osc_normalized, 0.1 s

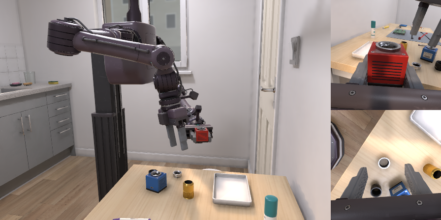R 342 -427 907, 18 -2 -98, 66 -74 13, 61. L 402 -284 882, 27 -96 0, -96 -27 0, 45. Camera 507 -1215 1187, -25 95 -20, 97 25 -3

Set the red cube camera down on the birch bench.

[0.043, 0.125, 0.066, 0.049, -0.065, -0.094, -0.20, 0.000, 0.000, 0.000, 0.000, 0.000, 0.000, 0.37]
